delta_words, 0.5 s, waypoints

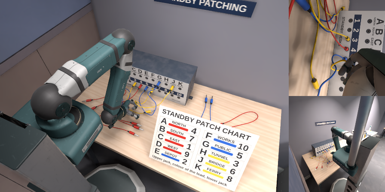R -75 887 652, 73 67 12, -13 -4 99, 33, tips 16 13 113, 16 77 109, 6 43 74. Base. Camera 963, -3 76 65, 100 5 0

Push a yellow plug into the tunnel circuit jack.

R right 28 down 40 near 15 cw 5 close 15t501510493i501491499m500500500 B500500500
